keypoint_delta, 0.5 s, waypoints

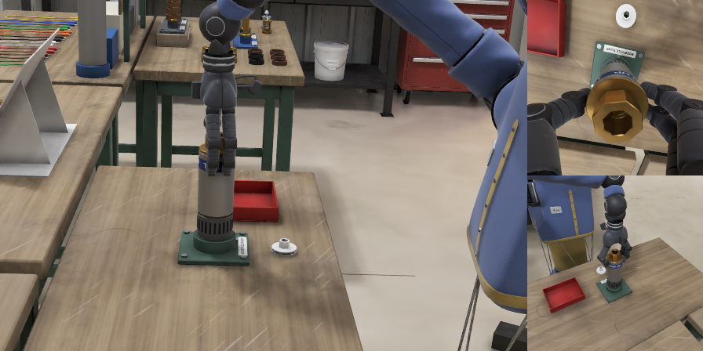R -66 552 1622, 1 100 0, 19 0 -98, 60, tips 0 -41 176, 15 42 178, -15 41 178. Camera 750, 2 34 94, 100 -5 0

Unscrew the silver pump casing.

R500499500454500445545500554t500534489i500471493m500472493
